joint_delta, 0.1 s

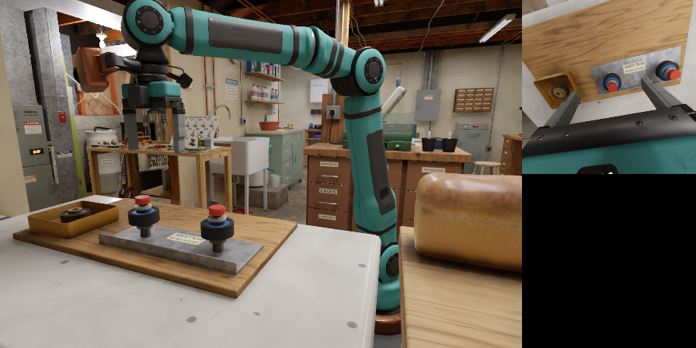R joints 59 8 81 0 91 -38, 409 -588 148, 0 0 -100, 36 93 0, 110. Camera 1001 -348 206, -98 -4 -19, -4 100 -1

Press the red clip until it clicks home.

done
